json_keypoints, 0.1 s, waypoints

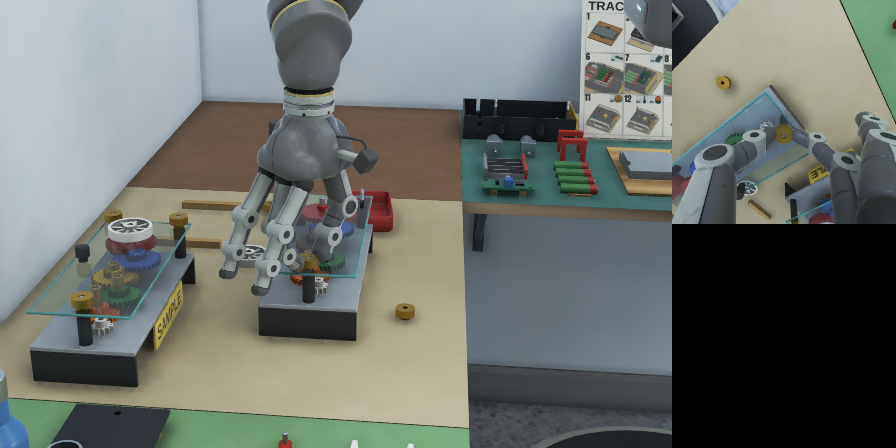R 571 341 115, 1 0 -100, 62 78 1, 20, tips 0 -23 176, 30 101 174, 0 20 178, -30 100 174. Base. Camera 399 1452 603, 11 -92 -37, -99 -13 1
{"arm": {"points": [570.6, 340.5, 235.1, 558.8, 325.2, 115.0, 583.7, 356.4, 115.2], "thumb": [0.0, -23.0, 175.5], "index": [30.3, 100.8, 174.0], "middle": [0.0, 20.3, 177.9], "ring": [-30.3, 100.2, 173.7]}, "base": [0.0, 0.0, 0.000]}

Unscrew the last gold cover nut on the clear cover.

{"arm": {"points": [571.1, 341.5, 235.8, 568.5, 328.5, 115.8, 573.2, 354.3, 115.8], "thumb": [0.0, -15.5, 172.8], "index": [30.3, 99.4, 174.8], "middle": [0.0, 8.8, 173.9], "ring": [-30.3, 94.9, 176.4]}, "base": [0.7, 0.0, 0.000]}
